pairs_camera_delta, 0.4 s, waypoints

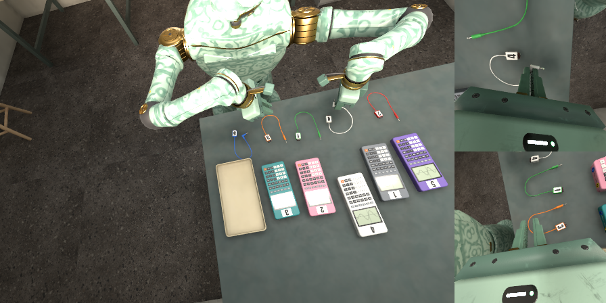R 134 -140 695, 68 11 73, 14 95 -27, 12. L 380 -159 725, 15 36 92, 29 -91 30, 4. Camera 1481, -14 -36 -92

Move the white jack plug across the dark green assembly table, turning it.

R: position x=+0 y=+0 z=+0 | L: position x=-15 y=-8 z=+15 rotation rx=-2.5 ry=-6.9 rz=-16.7 grip=-4
